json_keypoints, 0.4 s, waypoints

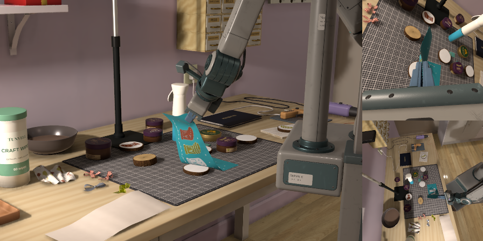R 92 490 179, 50 52 -70, 85 -12 51, 2. Camera -1199 56 516, 91 33 -25, 34 -94 1
{"arm": {"points": [32.0, 427.4, 262.4, 82.4, 491.0, 173.3, 100.8, 488.3, 184.3]}}

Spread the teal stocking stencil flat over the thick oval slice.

{"arm": {"points": [81.7, 420.3, 294.5, 129.1, 484.9, 204.3, 149.8, 481.8, 216.3]}}
